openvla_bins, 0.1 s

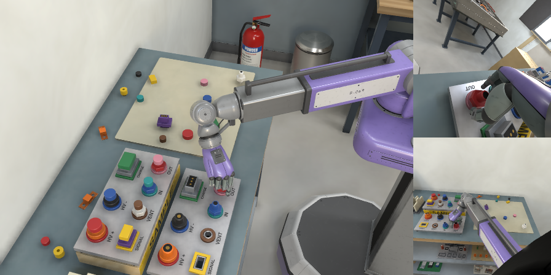R 48 139 1295, -2 69 72, 43 65 -62, 28, tips 15 15 122, 15 80 123, 6 36 87, -8 31 78, -18 32 70. Base. Camera 1086, 1 -69 -72

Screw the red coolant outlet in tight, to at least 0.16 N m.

128 128 128 128 110 109 60 128 131 128 128 126 128 128 128 128 128 128 128 128 128 128 128 128 128
